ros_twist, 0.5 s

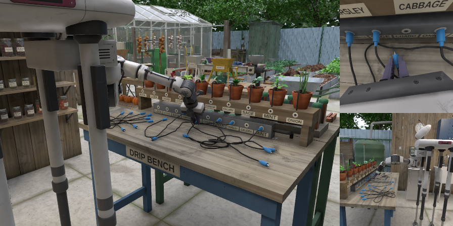R 794 4 36, 49 12 -86, 23 -97 0, 12. Base. Camera -272 -782 438, 71 65 -26, 67 -74 -1

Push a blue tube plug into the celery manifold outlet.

twist: {linear: {x: -0.014, y: -0.199, z: 0.083}, angular: {x: 0.00, y: 0.00, z: -0.19}}
gripper: {position: 0.000}
cmd_vel: {linear: {x: 0.000, y: 0.000}, angular: {z: 0.000}}
